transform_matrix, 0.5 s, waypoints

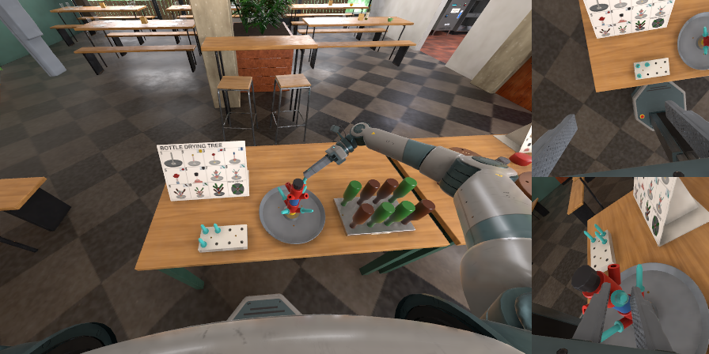R 613 -217 241, -22 77 -60, 77 -24 -59, 30. L 448 358 723, 0 0 -100, 0 -100 0, 128. Base. Camera 132 -5 818, 64 -5 -77, -7 -100 0
right matrix: 0.596 0.772 -0.223 0.613 0.594 -0.235 0.770 -0.217 0.541 -0.591 -0.598 0.241; gripper: 0.030
left matrix: 1.000 0.001 -0.002 0.448 0.001 -1.000 -0.001 0.358 -0.002 0.001 -1.000 0.723; gripper: 0.128
base: 0.000 0.000 0.000

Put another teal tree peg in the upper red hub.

right matrix: 0.582 0.780 -0.231 0.634 0.602 -0.223 0.767 -0.233 0.546 -0.585 -0.599 0.277
left matrix: 1.000 0.001 -0.002 0.447 0.001 -1.000 -0.001 0.358 -0.002 0.001 -1.000 0.723
